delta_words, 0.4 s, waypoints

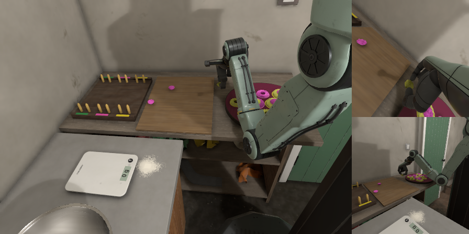R 165 574 872, 0 100 1, 2 -1 100, 14, tips 22 33 129, 23 78 131, 8 54 76, -14 51 68. Base. Camera 642, -5 66 75, 100 8 0

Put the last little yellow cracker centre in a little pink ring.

R right 142 down 3 near 30 tipnear 1 ccw 1 close 14t500505498i501494497m500500500r500499500 B500500500
